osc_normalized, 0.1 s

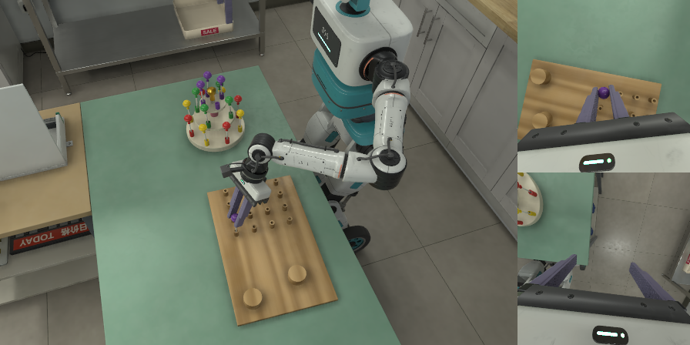R 370 -420 232, 0 0 -100, 0 -100 0, 128. L 551 400 95, 33 11 -94, 30 -95 0, 26. Base. Camera 676 1048 1148, -18 -59 -79, -96 29 0

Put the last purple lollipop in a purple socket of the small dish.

[0.000, 0.000, 0.000, 0.000, 0.000, 0.000, -1.00, 0.000, 0.000, 0.025, 0.000, 0.000, 0.000, 0.69, 0.000, 0.000, 0.000]
